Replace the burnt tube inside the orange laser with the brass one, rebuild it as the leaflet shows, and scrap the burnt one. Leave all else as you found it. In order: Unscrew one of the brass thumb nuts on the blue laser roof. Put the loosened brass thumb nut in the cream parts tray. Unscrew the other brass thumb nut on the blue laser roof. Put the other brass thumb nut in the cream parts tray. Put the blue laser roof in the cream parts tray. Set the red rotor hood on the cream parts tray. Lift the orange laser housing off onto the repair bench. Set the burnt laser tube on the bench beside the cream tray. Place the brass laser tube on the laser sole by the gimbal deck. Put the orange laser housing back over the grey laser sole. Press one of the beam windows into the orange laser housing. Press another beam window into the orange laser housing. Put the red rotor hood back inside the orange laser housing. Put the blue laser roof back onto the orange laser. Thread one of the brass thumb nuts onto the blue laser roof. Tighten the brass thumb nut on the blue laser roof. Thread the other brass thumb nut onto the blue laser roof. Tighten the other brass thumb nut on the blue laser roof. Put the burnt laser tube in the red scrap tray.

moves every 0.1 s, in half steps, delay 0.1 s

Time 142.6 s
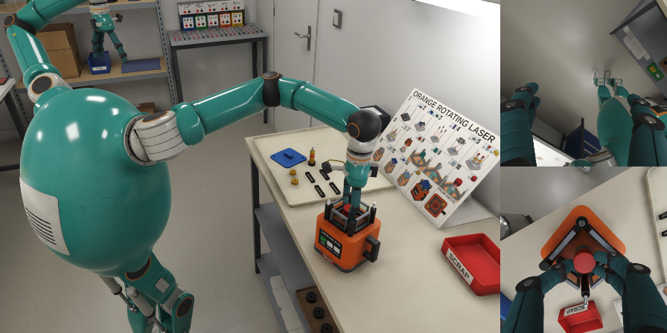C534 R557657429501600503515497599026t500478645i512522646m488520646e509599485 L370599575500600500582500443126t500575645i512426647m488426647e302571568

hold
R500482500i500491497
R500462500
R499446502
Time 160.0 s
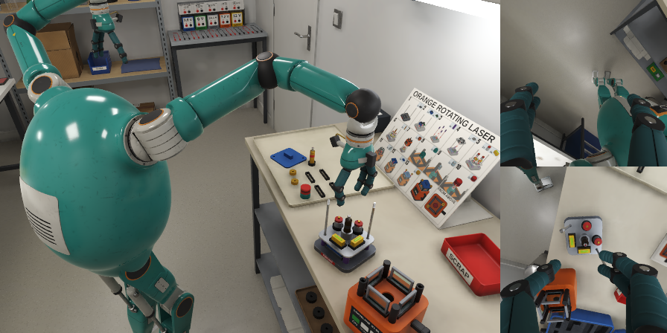C534 R556645428504600502580496559052t500459646i512529647m488527647e507585483 L370599575500600500582500443126t500575645i512426647m488426647e302571568

R499518502t500512500i500495500m500496500
Rt500512500m500498500
Rt500502499m500497499
R500500500t500510497i500491498m500491498
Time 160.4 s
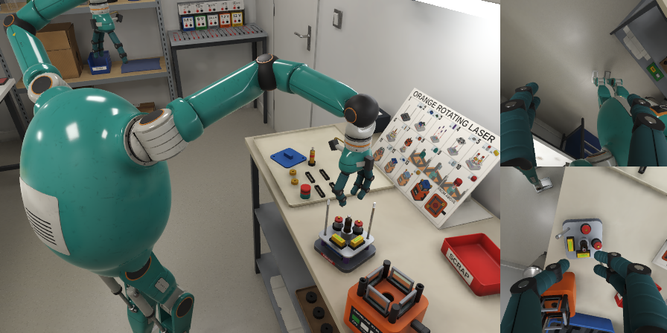C534 R556648429503600502581496559033t500472646i512523647m488522647e506587485 L370599575500600500582500443126t500575645i512426647m488426647e302571568

Rt500503500i500498500m500499500
Rt500513497i500492497m500493498
Rt500499501i500504501m500504501
Rt500500501m500504501
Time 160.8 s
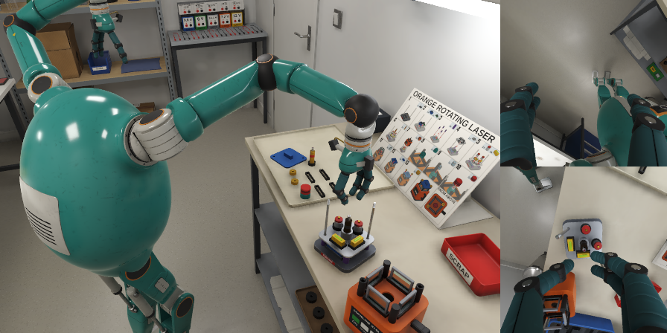C534 R556648429503600502581496559020t500479644i512517645m488517645e506587485 L370599575500600500582500443126t500575645i512426647m488426647e302571568

hold
R500502500t500499501
R500514500
R502530501
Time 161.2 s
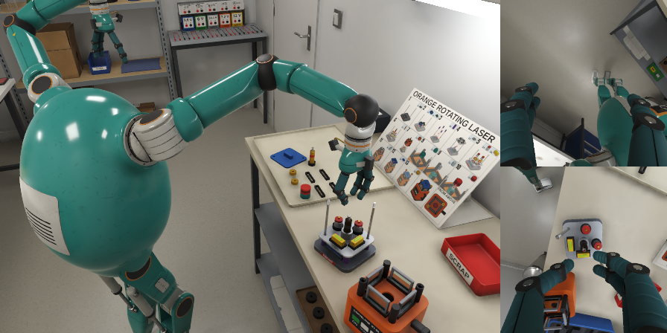C534 R556648429503600502581496559027t500477645i512522647m488522647e506587485 L370599575500600500582500443126t500575645i512426647m488426647e302571568

R502552501
R502566499
R502562499
R502550501
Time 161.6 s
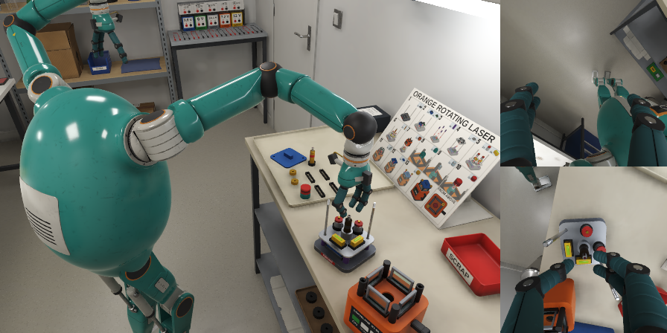C534 R556660429503600502581496559028t500477645i512522647m488522647e508592485 L370599575500600500582500443126t500575645i512426647m488426647e302571568

R500540500
R500530500
R500516500
R500506500
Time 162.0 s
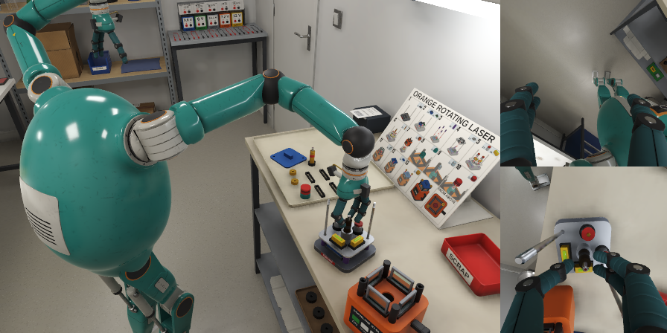C534 R556668429503600502581496559028t500477645i512522647m488522647e509597485 L370599575500600500582500443126t500575645i512426647m488426647e302571568

hold
Rt500503500i500496500m500497500
Rt500505500i500495500m500495500
Rt500505500i500494500m500495500
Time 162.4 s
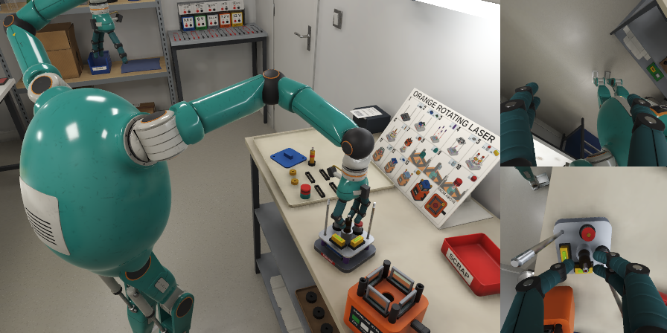C534 R556668429503600502581496559025t500478645i512521647m488521647e509597485 L370599575500600500582500443126t500575645i512426647m488426647e302571568

Rt500505500i500494500m500495500
Rt500505500i500494500m500495500
Rt500505500i500494500m500495500
Rt500505500i500494500m500495500
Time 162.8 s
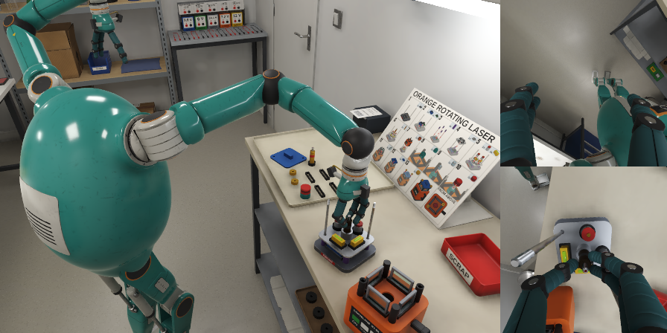C534 R556668429503600502581496559013t500484645i512514647m488515647e509597485 L370599575500600500582500443126t500575645i512426647m488426647e302571568

Rt500501500i500499500m500495500
Rm500495500
Rt500504498i500496498m500498499
Rt500508497i500493497m500497498
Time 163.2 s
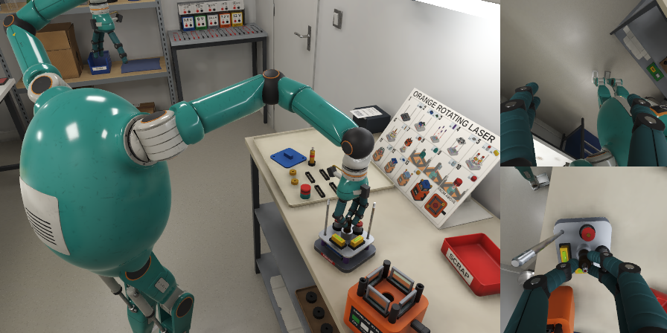C534 R556668429503600502581496559010t500485646i512513648m488511647e509597485 L370599575500600500582500443126t500575645i512426647m488426647e302571568

Ri500492497
hold
Ri500493498m500496499
hold
hold
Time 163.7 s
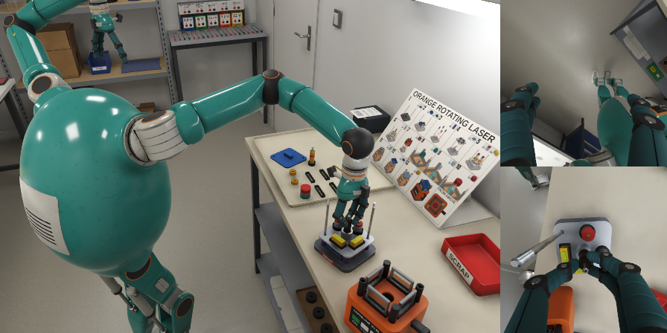C534 R556668429503600502581496559008t500486645i512513647m488511647e509597485 L370599575500600500582500443126t500575645i512426647m488426647e302571568

R500482500
R500464500
R500444500t500507497m500496498
R498430499
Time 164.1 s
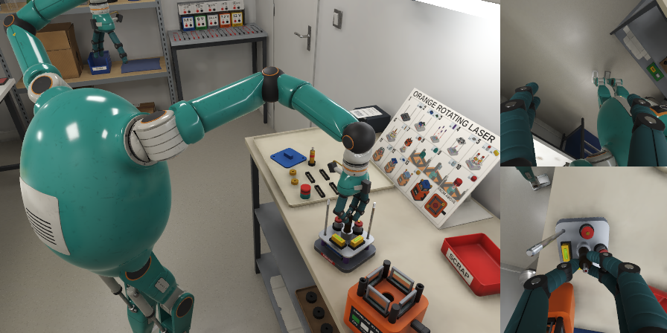C534 R556663429503600502581496559008t500486646i512513647m488511647e509595485 L370599575500600500582500443126t500575645i512426647m488426647e302571568

R500412500t500508497i500492497m500495498
R499400502t500509497i500491497m500495498e487444494
R493400510
R483410522
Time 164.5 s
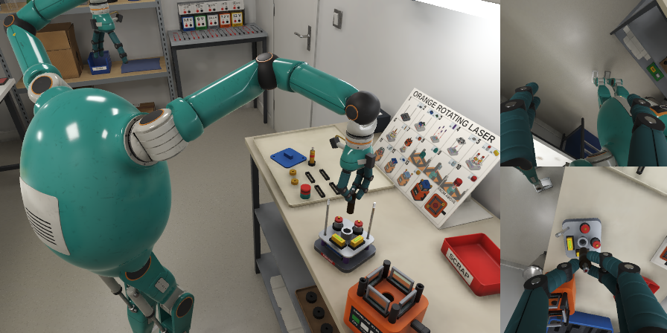C534 R556643429503600502580496559008t500487645i512512647m488511646e506586484 L370599575500600500582500443126t500575645i512426647m488426647e302571568

R467438549
R453472576
R445506588
R446530584
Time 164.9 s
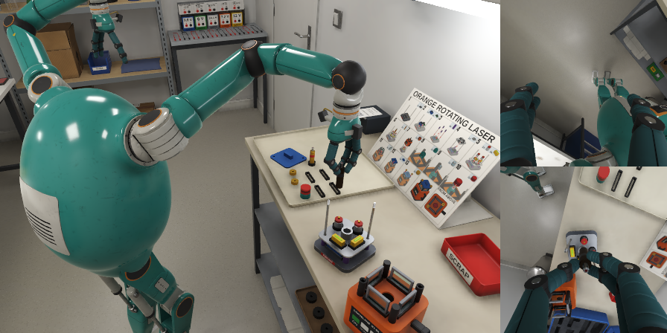C534 R548633441504600502580496559008t500487646i512513647m488511646e498579492 L370599575500600500582500443126t500575645i512426647m488426647e302571568

R454558572
R464580558e454542549
R472594546e466548538
R476598539e474552532
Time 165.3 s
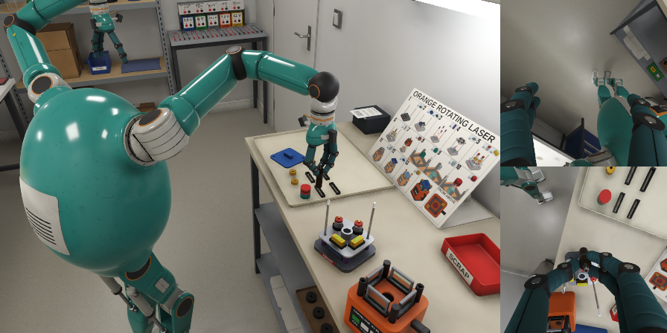C534 R539647456503600502580496559008t500487646i512513647m488511646e486587506 L370599575500600500582500443126t500575645i512426647m488426647e302571568

R480602532
R484600527
R489588518
R496574507
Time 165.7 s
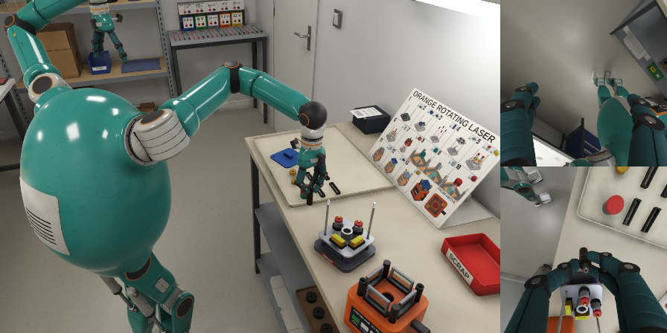C534 R535669462503600502581497559008t500487646i512513647m488511646e481599512 L370599575500600500582500443126t500575645i512426647m488426647e302571568

R499552502
R499536502
R499526502
R500520500
